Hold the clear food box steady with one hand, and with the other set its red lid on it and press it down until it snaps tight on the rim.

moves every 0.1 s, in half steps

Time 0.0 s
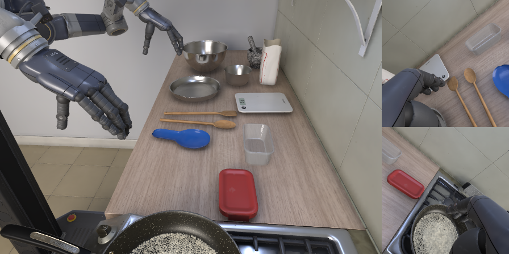C534 R455559345500600500599500489096t515488623i521606624m504606625r487607622l472604602e379552306 L474566467500600500401500511096t515512623i521394624m504394625r487393622l472396602e420553533

R498498502 L498498502
hold
Li501500500r500511501l500502501
Li502500500m501500500r500542494l502524507
Li502500500m502500500r502563467l506554496
Lr503549448l507560468
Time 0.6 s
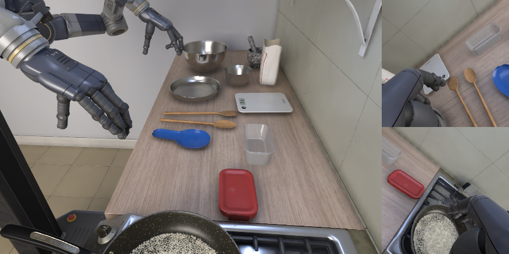C534 R455559345500600500599500489096t515488623i521606624m504606625r487607622l472604602e379552306 L475566468500600500401500511096t515512623i523395624m505394625r489451601l476440605e420553533

Ll505537455
Ll501510466
hold
Lr500500498l500498495
Rt500499499i500502499 Lr500499496l501499497
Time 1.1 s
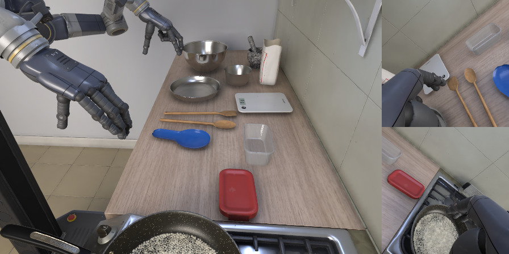C534 R455559345500600500599500489096t515488623i521606624m504606625r487607622l472604602e379552306 L475566467500600500401500511096t515512623i523394624m506394625r490460569l478461561e420553533

Rt500492497i500509496m500505498r500503499
Rt498485492i500517490m500513493r500510495l499505497 Lr500500498l500500499
Rt499481487i500522484m500518487r500515490l499511492 Lr500500499
Rt500484487i500517487m500517486r500516488l498517485
Ri500509491m500512490l499513488
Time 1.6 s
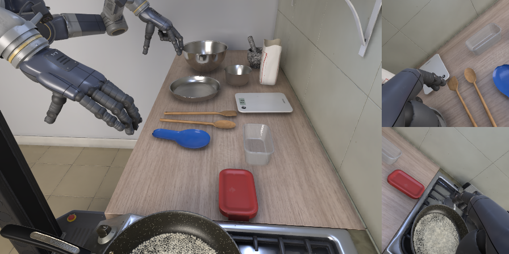C534 R455559345500600500599500489096t514467610i521628610m504627611r487624610l470618591e379552306 L475566467500600500401500511096t515512623i523394624m506394625r490460566l479461560e420553533

Rt501495495i500504495r500508493
Rt501498498i500501498r500506495l499505495
Rt500501501i500498501m500499501r500501499l500501498 L498500500
R514510507t500509507i500489509m500490508r500495504l502495505 L511508491496498500500
R541528514498500498500t500509508i500499501m500499501l501497503 L531520476492496502500
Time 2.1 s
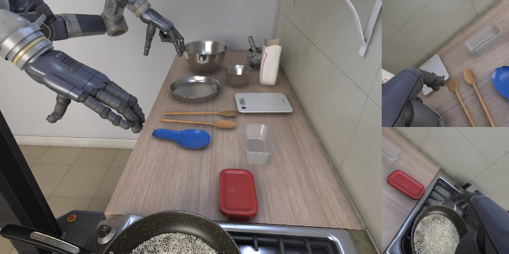C534 R457561346500600500599500489096t515469611i521624612m504625613r487626608l472618591e380553306 L476567466500600498400500510096t515512623i523394624m506394625r490460566l479461560e421554532

R567544524t500513508i500494503m500496501r500494505l501498502 L552530461488494501500
R583554529498500498500t500501501i500495504m500495504r500496504l500499501 L567538452484492503500
R588556531i500497503m500496504r500496504e554512529 L571540450484492503500e528522458
R586556531498500498500t500497499i500498503m500497504 L569540450484492501500e526518457
R584554531496500496500t500501501m500498502 L567538448482492501500e525520455
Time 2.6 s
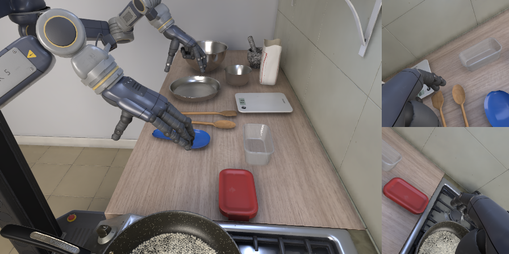C534 R480576354501600498599499489096t515473615i521620616m504621616r487620614l472615594e394556313 L495578452497599484400497503096t515512623i523394624m506394625r490460566l479461560e428559521

R584554533t500505502i500495502m500497501 L569540448482492501500
R586556531498500496500t501518507i500489504m500493502 L571540448482490501500
R588558531498500496500t500500499i500500499m500499500 L571542448482490501500
R586556531496500496500t500495498m500502500e557508557 L571540448482492501500
R586554531i500506498e555502561 L569540448482492501500
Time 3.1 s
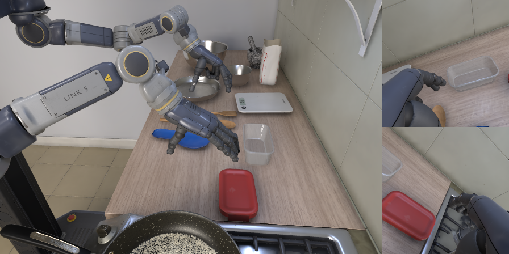C534 R505592362502600495599497490096t515477616i521617616m504619618r487620614l472615594e409560327 L515589437496594467400494496096t515512623i523394624m506394625r490460566l479461560e435564506

R586556531498500496500 L569540450482490501500
R584558531498500496500 L567542450482490501500
R579564526498500496500 L563550451484492499500
R571574524498500496500 L558558457486492499500
R549578519 L540562470490494499500
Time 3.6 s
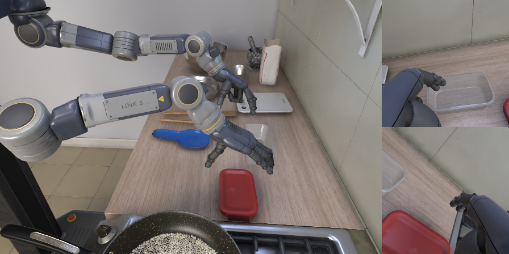C534 R527611370504600494599496490096t515475616i521619616m504619618r487620614l472615594e422563348 L533604423497589454401491490096t515512623i523394624m506394625r490460566l479461560e439565485

R522572509 L519560485
R504550502 L504542496498498498500
R498520500 L496516500
hold
hold
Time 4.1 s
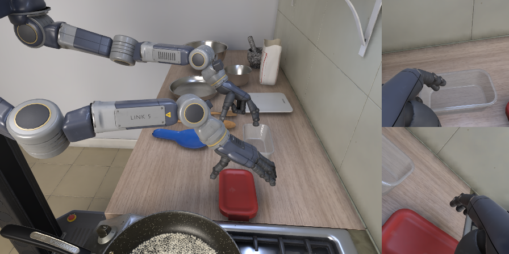C534 R529620370505600494599495490096t515475616i521619616m504619618r487620614l472615594e424566354 L535611422498588453401492489096t515512623i523394624m506394625r490460566l479461560e438568480

hold
hold
hold
R494494502 L492494502
hold
hold
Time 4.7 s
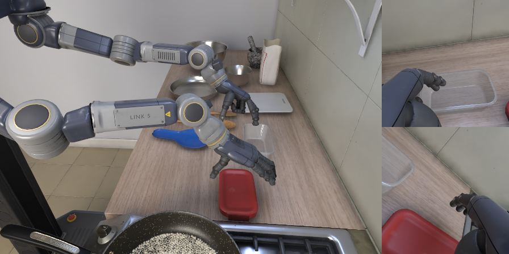C534 R529619370505600494599495490096t515475616i521619616m504619618r487620614l472615594e424566354 L534611422498588453401492489096t515512623i523394624m506394625r490460566l479461560e438568480

hold
hold
L492526502
L486554501e494520498
L486560503
L486544503498500502500
